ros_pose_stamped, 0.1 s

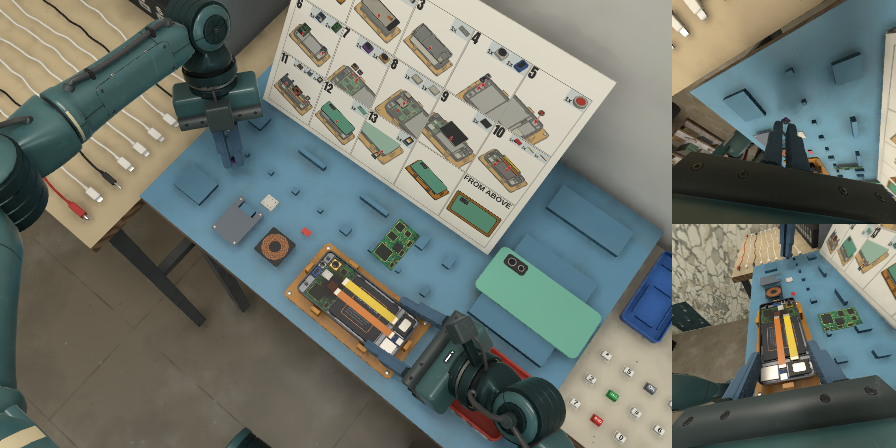R 430 75 42, 1 84 -55, 100 0 2, 64. L 480 404 46, -27 -33 -90, 77 -63 0, 6. Base. Camera 260 39 861, 27 21 -94, 63 -78 1
right_pose: {position: {x: 0.4296, y: 0.0750, z: 0.0423}, orientation: {x: -0.621, y: -0.623, z: -0.342, w: 0.331}}
right_gripper: {position: 0.0638}
left_pose: {position: {x: 0.4799, y: 0.4040, z: 0.0459}, orientation: {x: 0.881, y: 0.418, z: -0.199, w: 0.095}}
left_gripper: {position: 0.0063}
base: {forward: 0.0000, left: 0.0000, turn_left: 0.000}

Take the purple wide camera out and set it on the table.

right_pose: {position: {x: 0.4285, y: 0.0730, z: 0.0285}, orientation: {x: -0.629, y: -0.625, z: -0.327, w: 0.327}}
right_gripper: {position: 0.0637}
left_pose: {position: {x: 0.4819, y: 0.4110, z: 0.0239}, orientation: {x: 0.870, y: 0.441, z: -0.197, w: 0.100}}
left_gripper: {position: 0.0045}
base: {forward: 0.0000, left: -0.0001, turn_left: 0.000}
